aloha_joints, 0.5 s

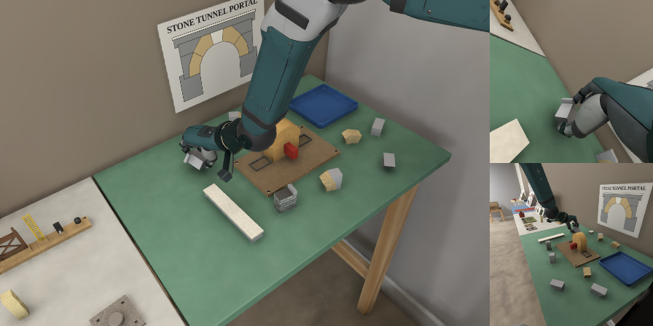R joints 24 80 82 -39 -10, 674 -262 36, 28 -24 -93, 91 -25 34, 24, tips 14 19 124, 15 72 125, 7 45 63. Torso joints 869. Base. Camera 360 356 655, 22 -69 -69, -97 -25 -5
[0.417, 1.389, 1.427, -0.679, -0.178, 0.25, 0.014, 0.019, 0.124, 0.015, 0.072, 0.125, 0.007, 0.045, 0.063, 0.869, 0.000, 0.000, 0.000]

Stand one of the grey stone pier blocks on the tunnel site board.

[0.452, 1.414, 1.452, -0.778, 0.598, 0.09, 0.014, 0.027, 0.123, 0.016, 0.065, 0.124, 0.006, 0.045, 0.063, 0.869, 0.000, 0.000, 0.000]
